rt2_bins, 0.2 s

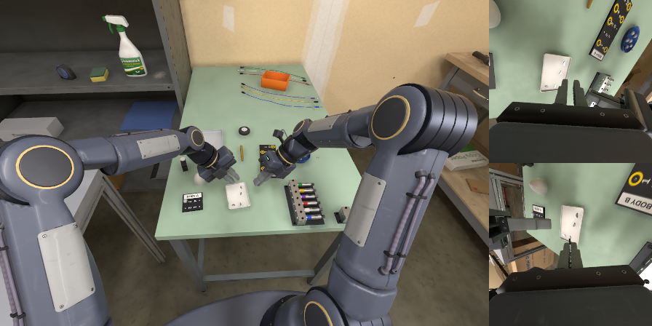R 467 -174 93, 4 60 -80, 14 -80 -59, 2. L 503 -99 90, -2 -53 -85, 11 -84 53, 10. Base. Camera 50 -20 668, 65 -17 -74, -25 -97 0

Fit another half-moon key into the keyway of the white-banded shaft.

0 128 113 127 114 118 150 255 126 126 120 147 132 147 231 128 128 128
